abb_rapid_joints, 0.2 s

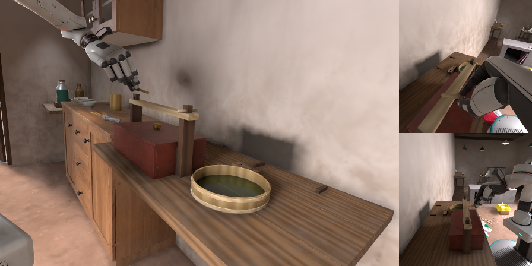R joints -29 13 86 -90 116 105, 626 69 269, 46 -23 -86, -24 -96 13, 0, tips 21 52 176, 23 78 178, 9 64 90, -15 60 79, -31 59 73. Torso joints 369. Base. Camera -16 -585 307, 85 47 -22, 50 -86 8
MoveAbsJ [-29.3,13.0,86.4,-89.8,116.2,105.4], vmax, fine, tool0;
g_MoveTo 0.0;
Set_thumb [20.8,52.5,176.5];
Set_index [23.3,78.2,177.7];
Set_middle [9.3,63.6,89.6];
Set_ring [-14.7,60.5,79.4];
Set_little [-31.2,59.1,72.6];
Set_torso [368.5];
Set_base [0.0,0.0,0.0];

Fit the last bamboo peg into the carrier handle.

MoveAbsJ [-35.4,16.2,85.1,-91.9,120.6,115.9], vmax, fine, tool0;
Set_thumb [23.3,64.4,173.1];
Set_index [24.8,67.6,173.8];
Set_middle [9.3,63.5,89.3];
Set_ring [-15.1,61.0,78.8];
Set_little [-30.3,58.6,73.3];
Set_base [-0.1,-0.1,0.0];
